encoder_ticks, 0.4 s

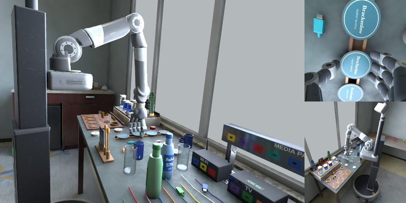R joints 11 55 2 118 -5 9 -89, 486 -60 33, 0 2 -100, 17 98 2, 75, tips 0 -48 176, 30 44 178, 0 50 178, -30 44 178. Torso joints 878. Base. Camera -201 -937 421, 66 73 -15, 75 -66 8
2169,2671,2070,3387,1990,2148,1036,75,0,-48,176,30,44,178,0,50,178,-30,44,178,878,0,0,2048

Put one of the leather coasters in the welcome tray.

2084,2583,2057,3457,2068,2163,1154,60,0,-44,176,30,44,178,0,42,177,-30,44,178,878,0,0,2048
